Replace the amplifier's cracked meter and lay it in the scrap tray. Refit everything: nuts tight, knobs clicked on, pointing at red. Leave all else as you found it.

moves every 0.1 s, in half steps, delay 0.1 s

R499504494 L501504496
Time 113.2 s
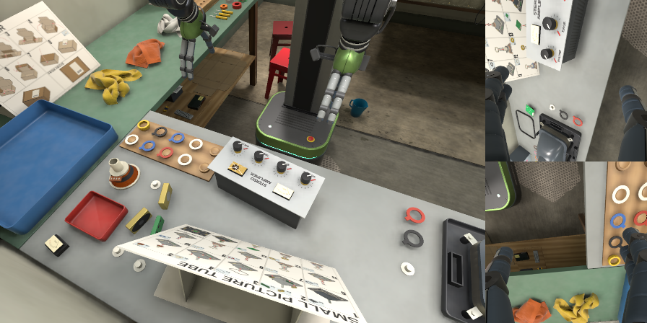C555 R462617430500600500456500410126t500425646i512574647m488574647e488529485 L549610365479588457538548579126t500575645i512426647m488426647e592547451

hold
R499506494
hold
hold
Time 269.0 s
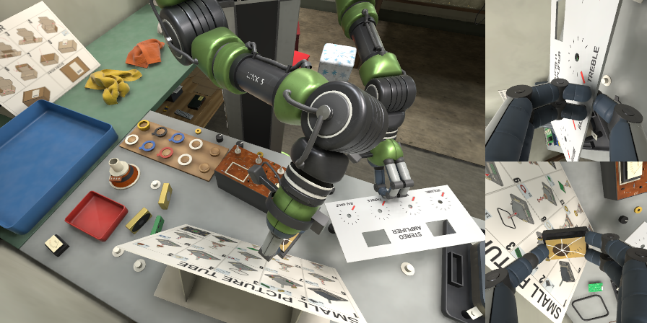C555 R514609286500600500567500574041t500471645i512530646m488529646e477562370 L578630311513540409495592540000t500521647i512514618m488515618e565563437

R506500505
hold
hold
hold
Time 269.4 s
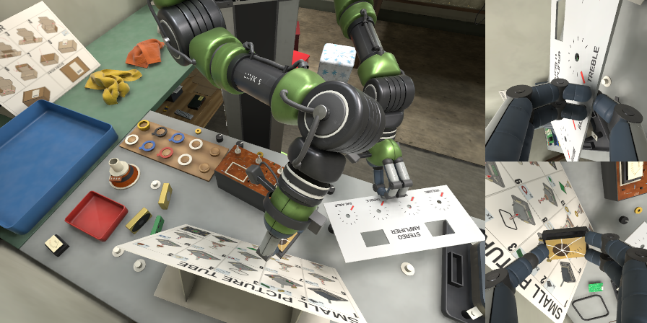C555 R514609287500600500567500574041t500471645i512530646m488529646e477562370 L579630311513540409494592540000t500521647i512514618m488515618e565562437

R500500503 L503500502
L503498502
Re493512500 Le509510502
R503500502e494522498 Le509520504
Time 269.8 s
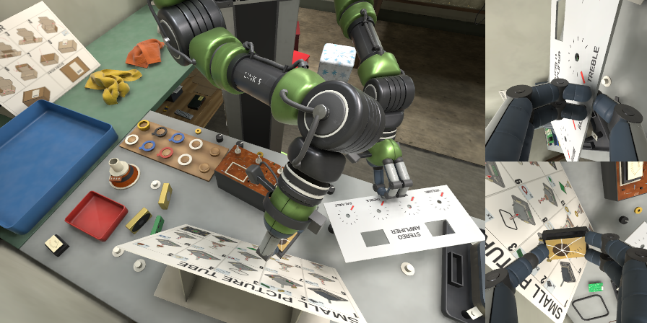C555 R514609287500600500567500574041t500471645i512530646m488529646e477562370 L578630311513540409495592540000t500521647i512514618m488515618e565563437

Re495532496 Le510530507
Re495538496 Le508536509
Re496544495 Le510542510
Re498548493 Le510546510
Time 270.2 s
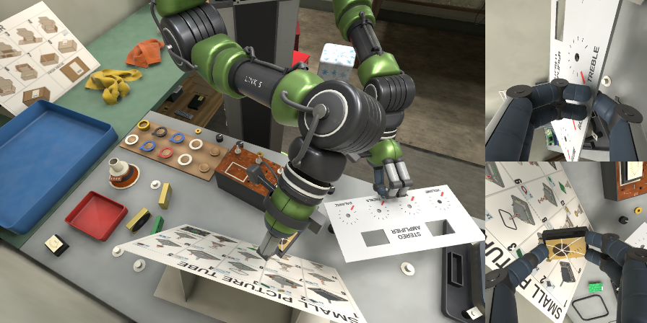C555 R514609287500600499567500574041t500471645i512529646m488529646e478568369 L578630311513540409495592540000t500521647i512514618m488515618e565568439

Re499550492 Le510548507
Re499548492 Le510548507
Re499544492 Le511546506
Re497540490 Le510542503
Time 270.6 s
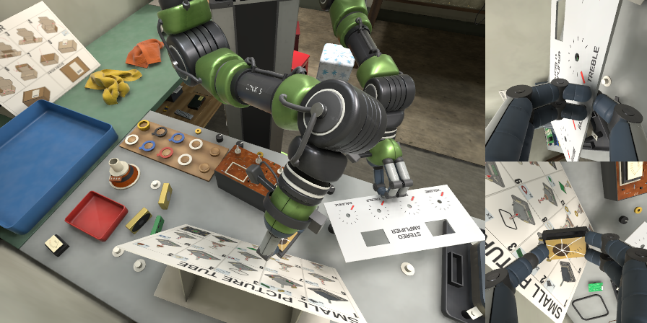C555 R514609287500600499567500574041t500471645i512529646m488529646e479575368 L578630311513540409494592540000t500521647i512514618m488515618e565576440

Re496532492 L503502502e512534501
Re495526494 Le511526498
R503502502
hold
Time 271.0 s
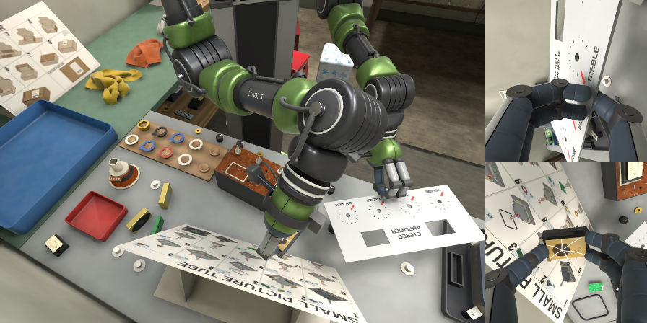C555 R514609287500600500567500574041t500471645i512529646m488529646e480580367 L578630311513540409494592540000t500521647i512514618m488515618e564581441

hold
hold
R480504510500506500500
R454508518498514499500
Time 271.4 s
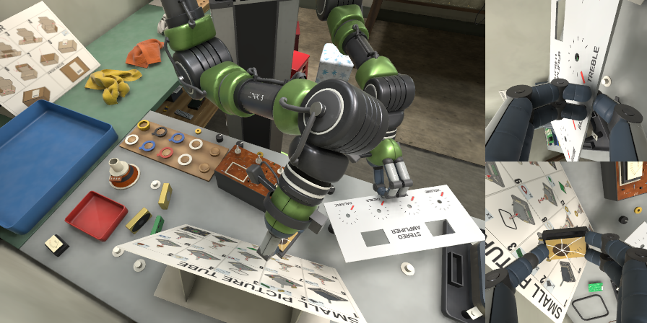C555 R514609287500600500568500574041t500471645i512529646m488529646e479580367 L578630311513540409495592540000t500521647i512514618m488515618e564581441

R417512528498524499500
R393516537498532499500
R375518541497536500500
R368518547496540499500
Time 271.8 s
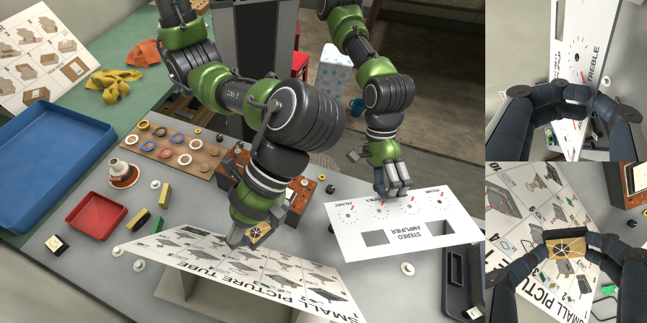C555 R497611292501600498579500562041t500471645i512529646m488529646e471583374 L578630311513540409495592540000t500521647i512514618m488515618e564581441

R365518547496540499500 L505502504
R367518545496540499500
R367518545497540500500
R367518545497540500500
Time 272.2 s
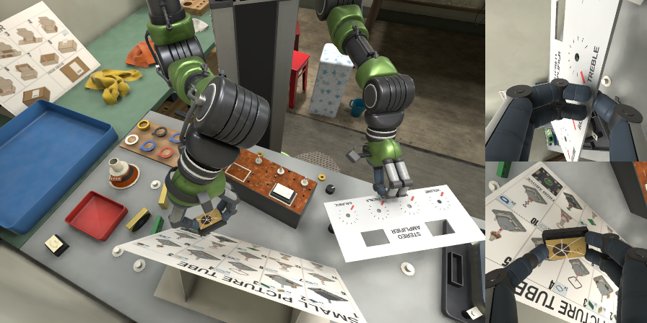C555 R474614299502600496591500542041t500471645i512529646m488529646e462586386 L578630312513540409495592540000t500521647i512514618m488515618e564581441

R367522545497540500500
R367528545497540500500
R372540545497538500500
R376552543497536500500
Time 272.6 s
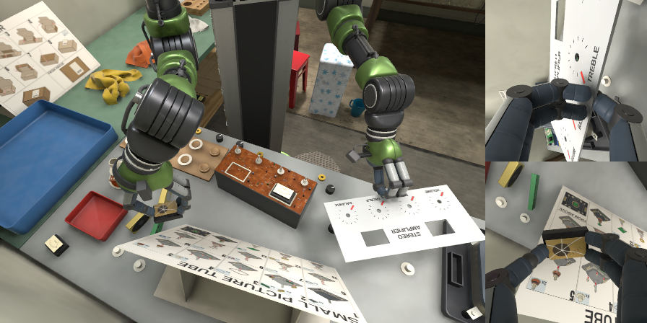C555 R451618306502600494598500519041t500471645i512529646m488529646e459586396 L578630312513540409495592540000t500521647i512514618m488515618e564581441

R382564542496536502500
R383572540496536502500
R383576540498534503500
R383576540498534503500
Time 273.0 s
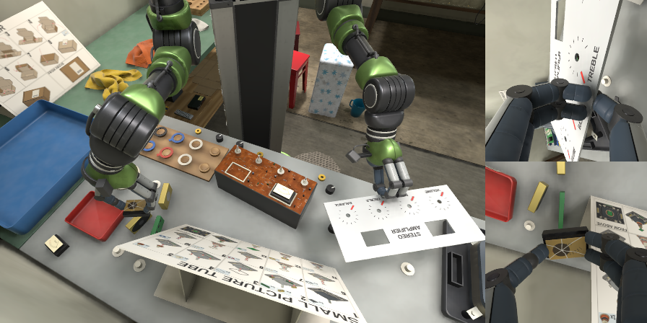C555 R431629313500600492600500499041t500471645i512529646m488529646e460586403 L579630312513540409495592540000t500521647i512514618m488515618e564581441

R384576538498534503500
R384576538496534502500
R384576538496534502500
R384574538496534502500
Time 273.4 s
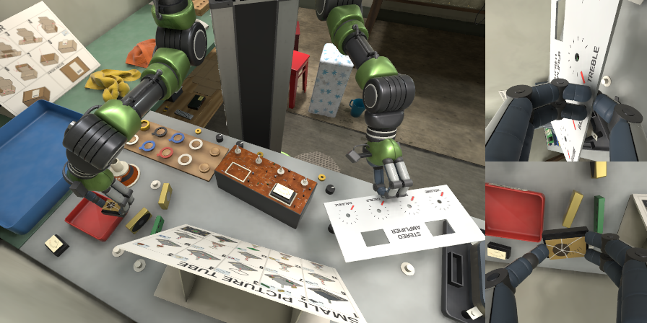C555 R411642319499600490598499479041t500471645i512529646m488529646e462586402 L579630312513540409495592540000t500521647i512514618m488515618e564581441

R387572538498534503500
R394570536498532503500
R411558529498528503500
R433542523498520503500
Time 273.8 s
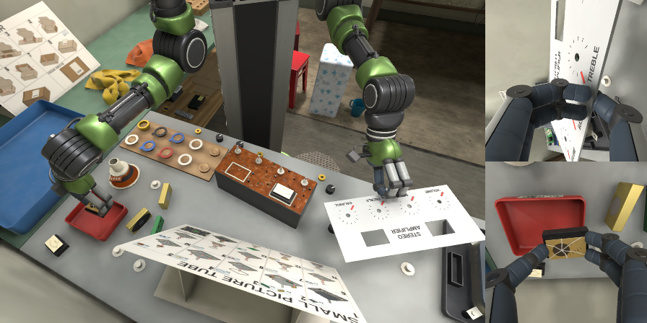C555 R392654325496599489592499461041t500471645i512529646m488529646e461586396 L578630312513540409495592540000t500521647i512514618m488515618e564581441

R460524513
hold
R496502502499502502500
R502500501
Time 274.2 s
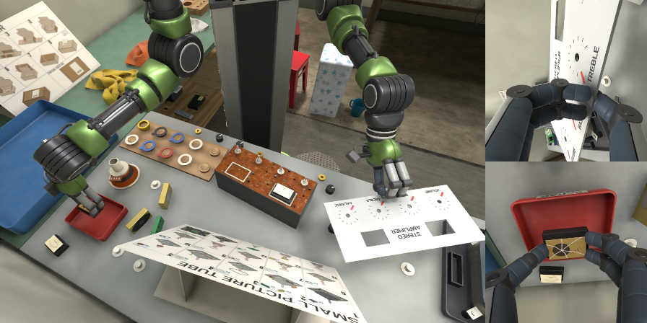C555 R387657326495599489590500456041t500471645i512529646m488529646e459586394 L579630312513540409495592540000t500521647i512514618m488515618e564581441

hold
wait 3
R507500500
hold
hold
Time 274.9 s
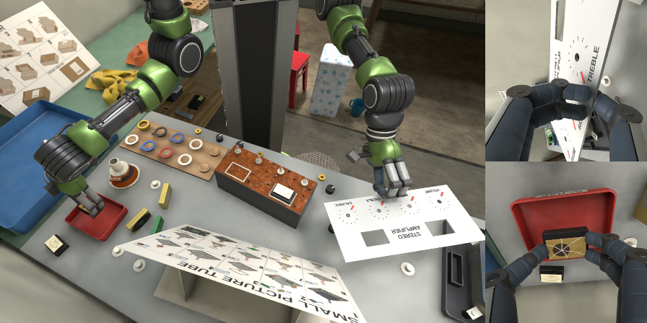C555 R387657326495599489590500456041t500471645i512529646m488529646e459586394 L579630312513540409495592540000t500521647i512514618m488515618e564581441

hold
hold
R502514501
R501530498
R501548498
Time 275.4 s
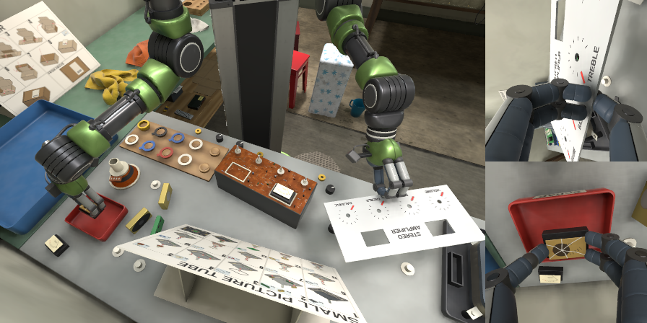C555 R388659326495599489590500456041t500471645i512529646m488529646e459586394 L579630312513540409495592540000t500521647i512514618m488515618e564581441

R501556498
R503552502
R503540502
R503524502
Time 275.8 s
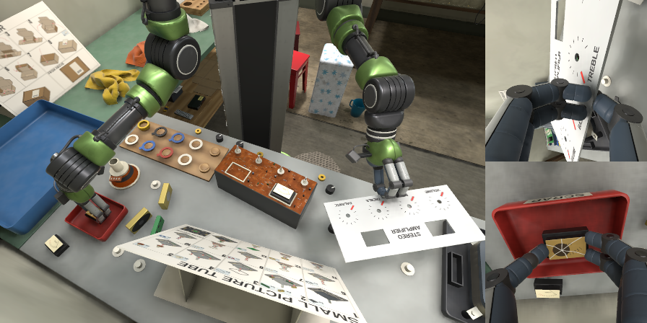C555 R387668326495599489590500456041t500471645i512529646m488529646e458586392 L578630312513540409495592540000t500521647i512514618m488515618e564581441

hold
hold
hold
Rt500509498i500493499m500491498
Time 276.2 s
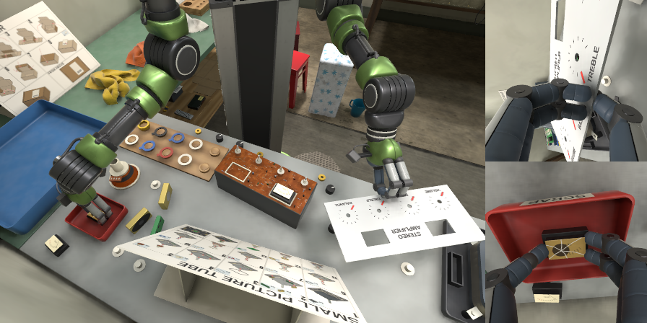C555 R387668325495599489590500456041t500471645i512529646m488529646e457586391 L579630312513540409494592540000t500521647i512514618m488515618e564581441

R502504504502502501500t500503500i500498500m500497500
Rt500499500i500501500m500501500
R502502504502500501500t500498500i500502500m500502500
R502486504t500497500i500504501m500503500
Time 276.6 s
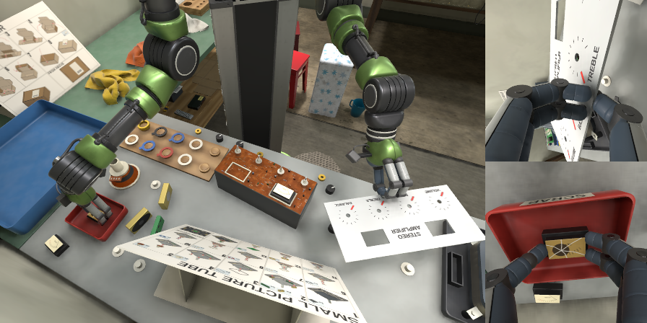C555 R387668325495599489590500455044t500469645i512530645m488531646e457586391 L579630312513540409495592540000t500521647i512514618m488515618e564581441

R500468500t500496500i500505501m500504500
R480454483499504502500t500488500i500512501m500511500
R459454462499508502500i500510500
R434468441500514500500i500507500m500508500
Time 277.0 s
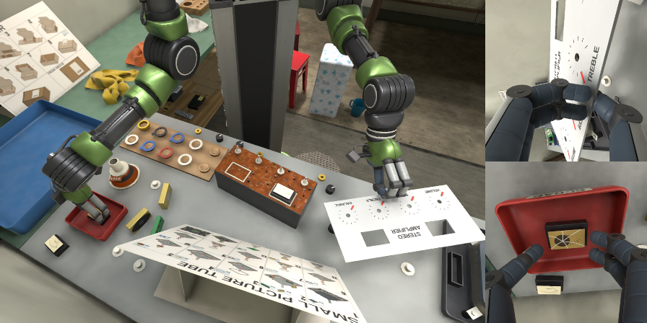C555 R384662323494599489589500454063t500459646i512540647m488539646e456586390 L579630312513540409494592540000t500521647i512514618m488515618e564581441

R421486429500516500500
R418498426500516500500
R423502430500516500500
R438502446500512500500
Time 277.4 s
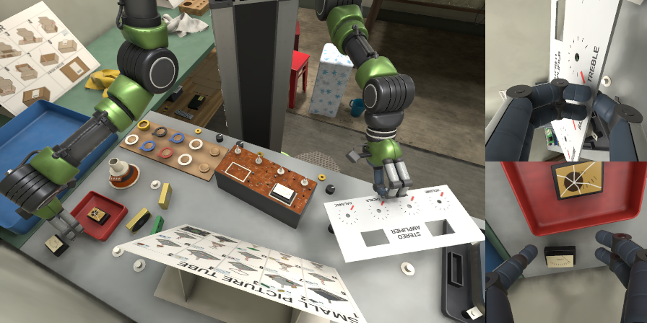C555 R371661311494599490584500446069t500456645i512543646m488543646e443583374 L578630311513540409495592540000t500521647i512514618m488515618e564581441

R456502462500510500500
R477502480
hold
R500498500499500502500
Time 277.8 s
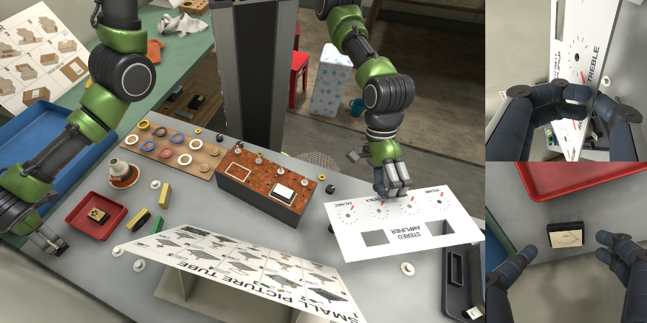C555 R365662305493599490582500442069t500456645i512543646m488543646e437579366 L578630312513540409495592540000t500521647i512514618m488515618e564581441

hold
hold
hold
R502516501t500505500i500495500m500495500
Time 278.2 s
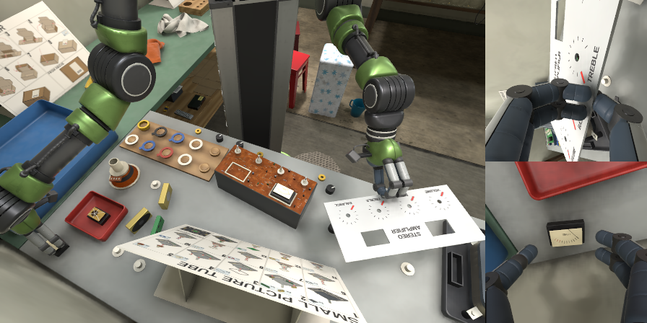C555 R365662305493599490582500443069t500456645i512543646m488543646e437579366 L579630312513540409495592540000t500521647i512514618m488515618e564581441

R501534498
R501544498t500505500i500495500m500495500
R503542500t500505500i500495500m500495500
R503526502t500505500i500495500m500495500
